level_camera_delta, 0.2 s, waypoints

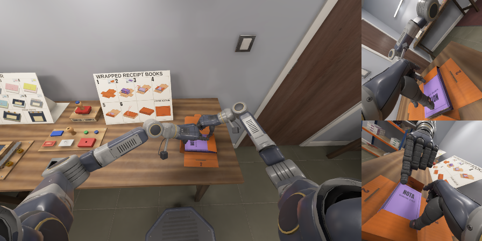R 105 597 407, -33 94 -7, -94 -32 9, 67, tips 16 -8 122, 15 104 124, 6 44 74, -10 40 66, -22 40 59. L 73 554 334, 36 90 26, -93 36 5, 71, tips 15 12 123, 15 -104 124, 6 -44 74, -10 -40 66, -22 -39 60. Base. Head -4 50. Camera 651, 0 77 64, 100 0 0

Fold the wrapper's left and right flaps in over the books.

R500503499500500502501t501500500i500502499m500500500r500500499l500500500 L500500500500500500499t500499500i500499500m500500500r500500499l500500500 B500500500
